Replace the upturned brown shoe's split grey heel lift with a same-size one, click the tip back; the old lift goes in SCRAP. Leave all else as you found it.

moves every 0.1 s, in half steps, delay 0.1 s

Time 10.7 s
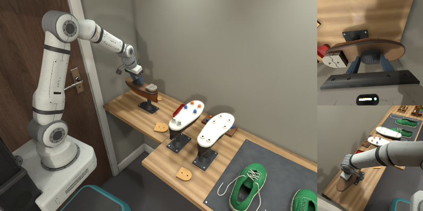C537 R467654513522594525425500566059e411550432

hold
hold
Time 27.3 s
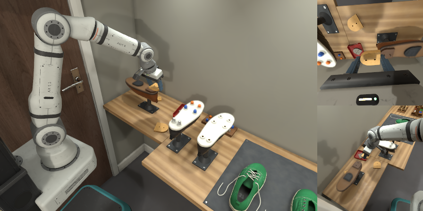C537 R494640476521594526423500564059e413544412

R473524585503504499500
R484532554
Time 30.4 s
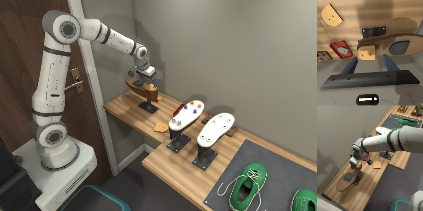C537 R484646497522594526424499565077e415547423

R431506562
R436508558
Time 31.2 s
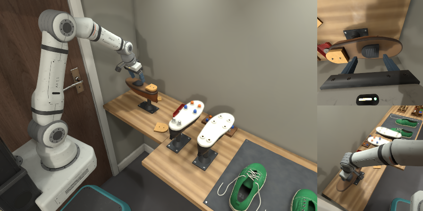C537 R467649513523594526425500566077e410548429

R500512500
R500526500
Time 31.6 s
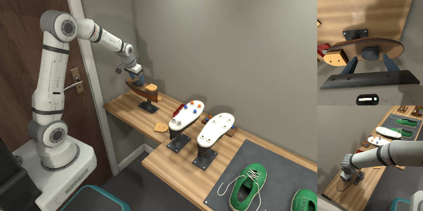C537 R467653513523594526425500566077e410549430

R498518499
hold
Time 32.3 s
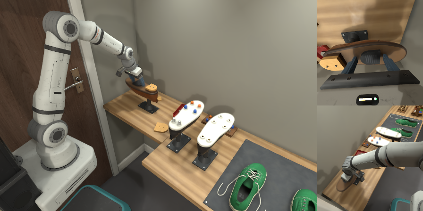C537 R467656513523594526425500566075e411550432

hold
hold
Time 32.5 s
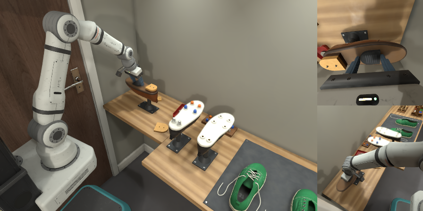C537 R467656513523594526425500566059e411550432

R500498500
R500490500
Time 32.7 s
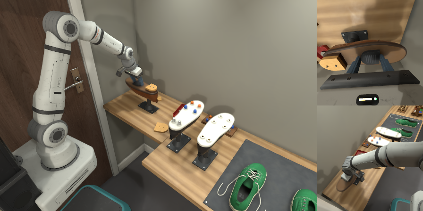C537 R467656513523594526425500566057e411550432

R500482500
R500478500
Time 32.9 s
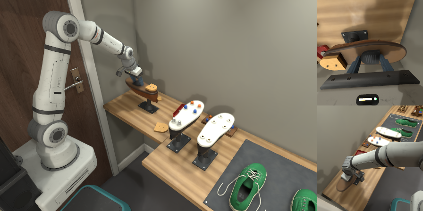C537 R467655513523594526425500566056e411550432

R500480500
R500486500
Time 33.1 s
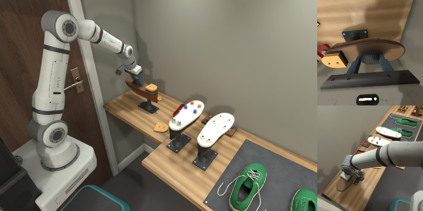C537 R467653513523594526425500566056e411549431

hold
hold
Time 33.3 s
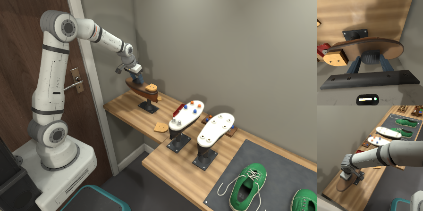C537 R467652513523594526425500566056e410549430

hold
R500488500
R505476496
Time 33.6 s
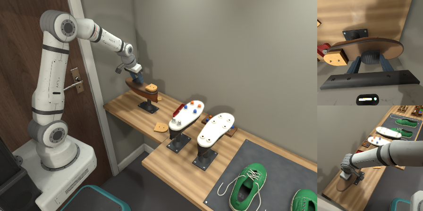C537 R467651513523594526425500566056e410549430

R523466479
R541468462
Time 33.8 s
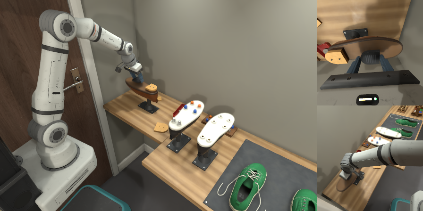C537 R467649512523594526425500566056e410548429

R558480447499500502500
R567492441
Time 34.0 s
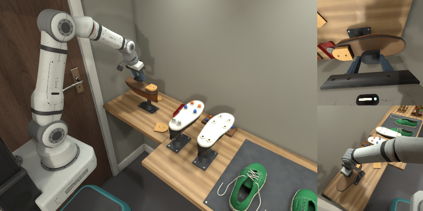C537 R471645509523594526425500566056e410547426

R569500442
R561502447
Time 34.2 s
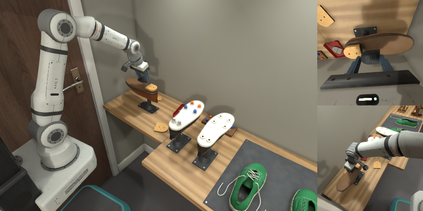C537 R478644502522594526425499566056e412547424

R540510464
R519516482
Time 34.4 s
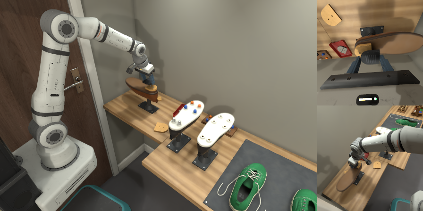C537 R485645497522594526425499566056e415547422

R507514493
hold
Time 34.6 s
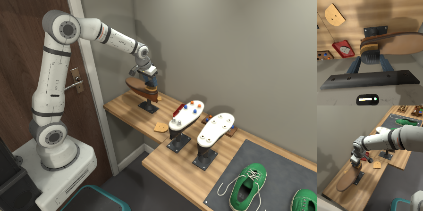C537 R488646494522594526425500566057e416548422

hold
hold
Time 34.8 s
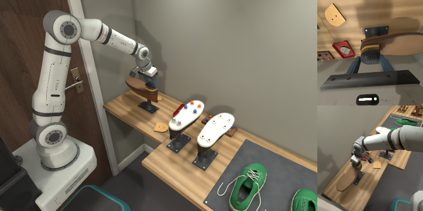C537 R488647494522594526425500566058e417548422

R499504502
R499510502
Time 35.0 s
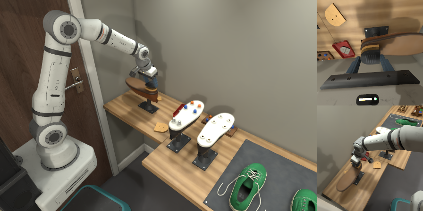C537 R488647494522594526425500566058e416548422

R498514499
R498516499
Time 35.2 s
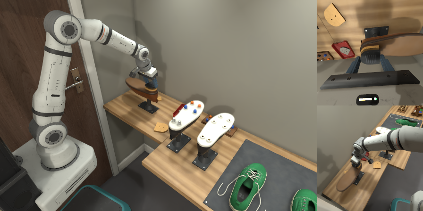C537 R488649494522594526425500566059e417548422

R500518500
R500520500
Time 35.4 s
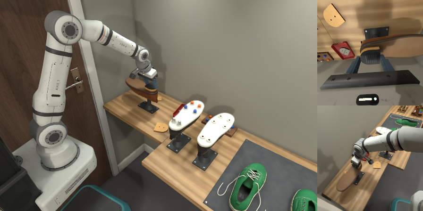C537 R488650494523594526425500566059e417548423

R498528499
R498534499
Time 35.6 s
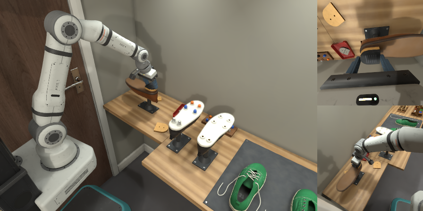C537 R488650494523593527425500566059e417548423

hold
hold
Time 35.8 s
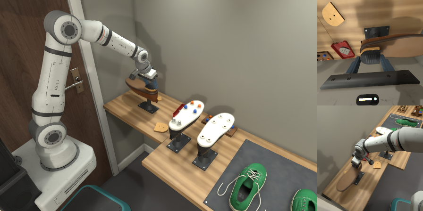C537 R488650494524593527425500566059e417548423

R497524501
R497514501
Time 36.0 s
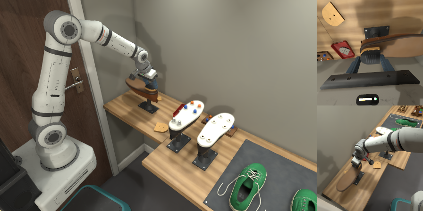C537 R488650494524593527425500566059e417548423

R497504501
R497496501
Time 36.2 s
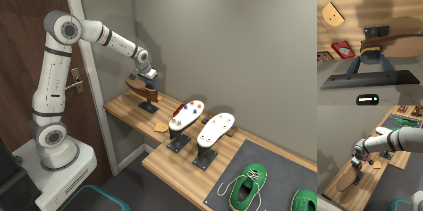C537 R488650494524593527425500566059e417548423

hold
R499494502
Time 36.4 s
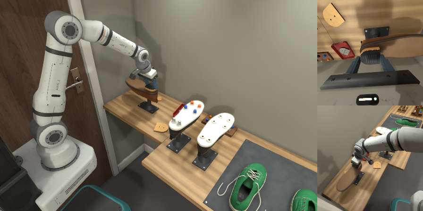C537 R488650494523594526425500566059e417548423

hold
hold
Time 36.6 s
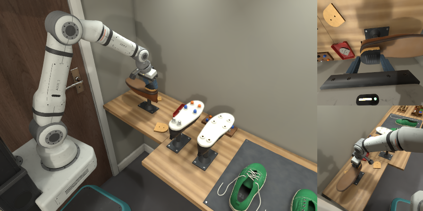C537 R488650494523594526425500566059e417548423

R499494502500500500517
hold
hold
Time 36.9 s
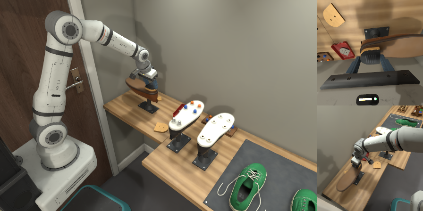C537 R488650494523594526425500566059e417548423

R498498499
hold
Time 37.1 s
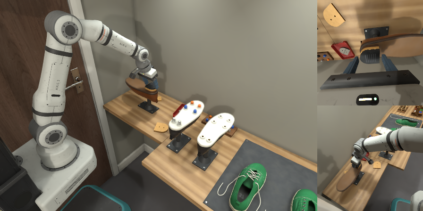C537 R488649494523594526425500566074e417548423

hold
R500492500
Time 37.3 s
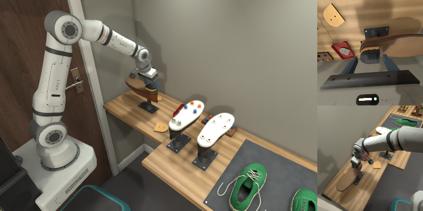C537 R488650494523594526425500566076e417548423

R500480500
R496458495
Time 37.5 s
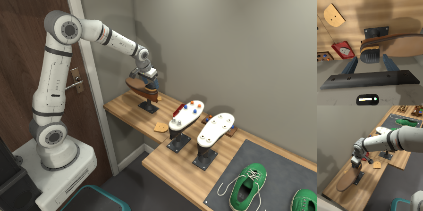C537 R488649494522594526425500566076e417548423

R485434486
R476420475
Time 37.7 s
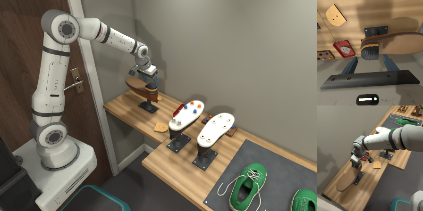C537 R487643494523594526425500566076e415547421

R467420466
R469434468
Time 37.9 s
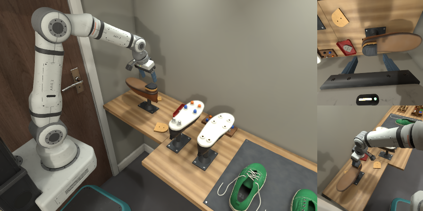C537 R484634491523594526425500566076e411544417

R477454477
R489476488
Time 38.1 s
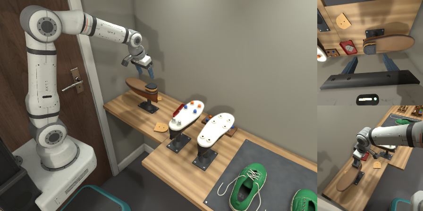C537 R481628487523594526425500566076e406542412

hold
R500498500
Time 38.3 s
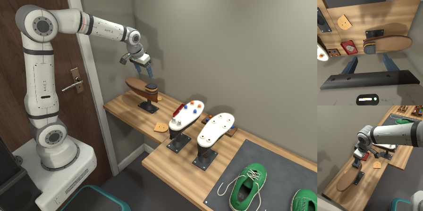C537 R480626486523594526425500566076e404541410

hold
hold
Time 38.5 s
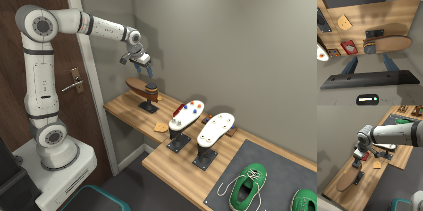C537 R480626486522594526425500566076e404541410

hold
hold
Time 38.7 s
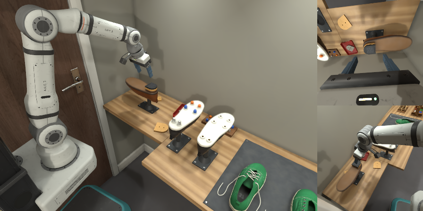C537 R480626486522594526425500566076e404541410

hold
hold
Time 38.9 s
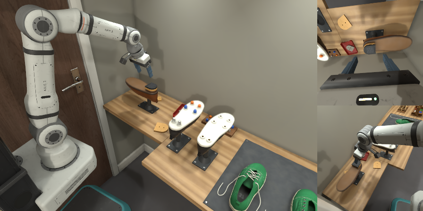C537 R480626486522594526425500566076e404541410

hold
hold
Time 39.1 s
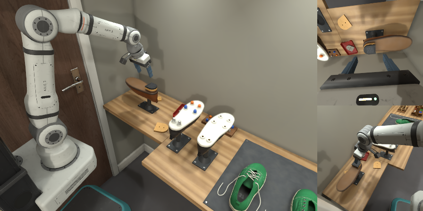C537 R480626486522594526425500566076e404541410

done
